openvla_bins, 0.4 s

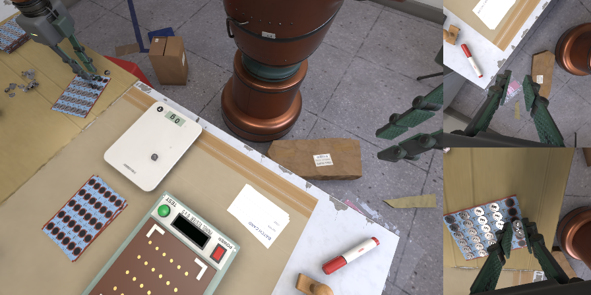R -412 -237 633, 2 42 91, 29 -87 40, 22. L 257 -10 308, -2 39 92, 21 -90 38, 26. Camera 1247, -2 -42 -91

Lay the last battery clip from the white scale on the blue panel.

160 155 95 128 139 151 40 128 128 128 128 128 128 49
